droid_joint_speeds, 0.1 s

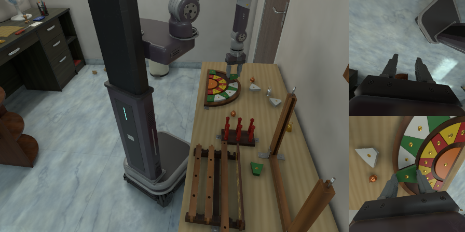R joints 27 46 36 99 12 -1 -85, 330 -329 73, -1 0 -100, -71 70 0, 49. L joints 65 25 40 124 0 -10 65, 151 384 151, 0 0 -100, -76 -65 0, 47. Torso joints 808. Base. Camera -761 -763 745, 60 48 -65, 59 -80 -4

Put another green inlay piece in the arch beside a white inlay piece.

[-0.05, 0.09, 0.23, -0.33, 0.05, 0.01, 0.01, 0.54, 0.00, 0.00, 0.00, 0.00, 0.00, 0.00, 0.00, 0.50, 0.000, 0.000, 0.000, 0.00]
